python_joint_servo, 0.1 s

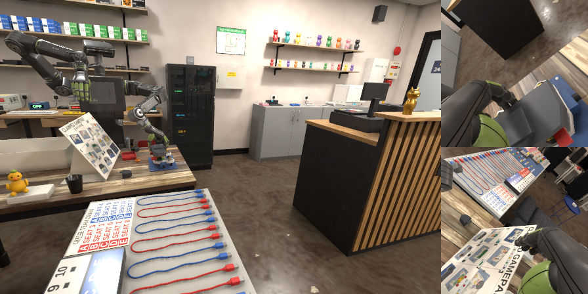R joints 142 24 -114 116 95 -69 88, 424 -45 1106, 0 0 -100, 100 0 0, 96, tips 15 -12 123, 21 106 124, 4 106 125, -13 107 122, -28 104 102. L joints 88 27 -108 68 67 -95 129, 579 286 835, -1 -1 -100, -6 -100 1, 65, tips 15 -7 124, 24 -87 125, 6 -87 125, -10 -43 56, -22 -41 51. Torso joints 380. Base. Camera 1747 137 1244, -86 40 -32, 41 91 4
right.servo_j([2.482, 0.421, -1.985, 2.019, 1.666, -1.198, 1.528])
right.gripper.move(0.096)
right.move_thumb(0.015, -0.012, 0.123)
right.move_index(0.021, 0.106, 0.124)
right.move_middle(0.004, 0.106, 0.125)
right.move_ring(-0.013, 0.107, 0.122)
right.move_little(-0.028, 0.104, 0.102)
left.servo_j([1.538, 0.474, -1.886, 1.179, 1.176, -1.661, 2.260])
left.gripper.move(0.065)
left.move_thumb(0.015, -0.007, 0.124)
left.move_index(0.024, -0.087, 0.125)
left.move_middle(0.006, -0.087, 0.125)
left.move_ring(-0.010, -0.043, 0.056)
left.move_little(-0.022, -0.041, 0.051)
torso.move(0.380)
base.move(0.000, 0.000, 0.000)

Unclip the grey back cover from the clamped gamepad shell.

left.gripper.move(0.050)
left.move_thumb(0.019, -0.057, 0.111)
left.move_index(0.022, -0.060, 0.122)
left.move_middle(0.006, -0.061, 0.119)
left.move_ring(-0.011, -0.043, 0.056)
left.move_little(-0.021, -0.042, 0.051)
